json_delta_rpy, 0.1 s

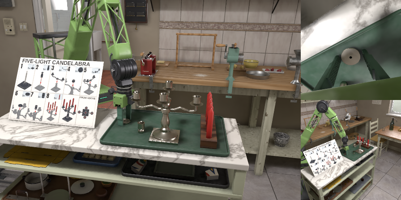R 684 -48 11, 0 -1 -100, -44 90 0, 63. Base. Camera 1585 -669 511, -71 61 -34, 65 76 1

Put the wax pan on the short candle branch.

{"arm": {"position": {"x": 0.0, "y": -0.1, "z": 0.0}, "rotation": {"roll": 0.5, "pitch": -0.1, "yaw": 0.0}, "grip": 0.40}}
